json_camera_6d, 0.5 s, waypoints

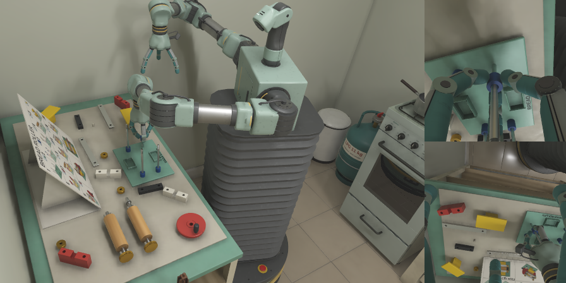R -224 -323 1547, -9 77 63, 16 64 -75, 142, tips 0 -82 147, 71 41 147, -71 41 147. L -287 -21 1495, -8 78 62, 70 -40 59, 19, tips 0 16 146, 14 -9 147, -17 -9 146. Base. Camera 1847, 9 -77 -63
{"right": {"position": [-0.224, -0.323, 1.547], "rotation": [0.982, -0.034, 0.186, 0.165, 0.637, -0.753], "gripper": 0.142, "thumb": [0.000, -0.082, 0.147], "index": [0.071, 0.041, 0.147], "middle": [-0.071, 0.041, 0.147]}, "left": {"position": [-0.287, -0.021, 1.495], "rotation": [-0.711, -0.475, 0.518, 0.699, -0.399, 0.593], "gripper": 0.019, "thumb": [0.000, 0.016, 0.146], "index": [0.014, -0.009, 0.147], "middle": [-0.017, -0.009, 0.146]}, "base": [0.000, 0.000, 0.000]}

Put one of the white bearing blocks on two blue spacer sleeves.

{"right": {"position": [-0.224, -0.323, 1.547], "rotation": [0.982, -0.034, 0.186, 0.165, 0.637, -0.753], "gripper": 0.142, "thumb": [0.000, -0.082, 0.147], "index": [0.071, 0.041, 0.147], "middle": [-0.071, 0.041, 0.147]}, "left": {"position": [-0.287, -0.022, 1.495], "rotation": [-0.711, -0.476, 0.518, 0.699, -0.399, 0.594], "gripper": 0.053, "thumb": [0.000, 0.034, 0.146], "index": [0.030, -0.018, 0.147], "middle": [-0.030, -0.017, 0.146]}, "base": [0.000, 0.000, 0.000]}
